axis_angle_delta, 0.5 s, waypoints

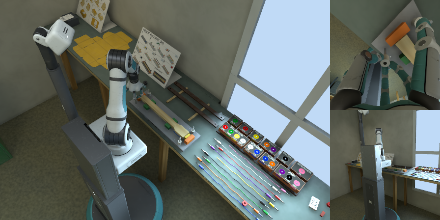R 416 320 104, 0 0 -100, -14 -99 0, 20, tips 0 -18 146, 98 -32 140, 10 15 146, -10 14 147, -98 -32 140. Base. Camera -273 -657 1446, 44 44 -78, 73 -68 3

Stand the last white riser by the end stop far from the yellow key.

position: 0.0 0.1 -2.8; gripper: 0.5; thumb: 0.0 0.2 -0.1; index: 0.2 0.0 -0.1; middle: -0.1 -0.1 -0.1; ring: 0.1 -0.4 -0.2; little: -0.2 -0.1 -0.1
base: 0.0 0.0 0.0
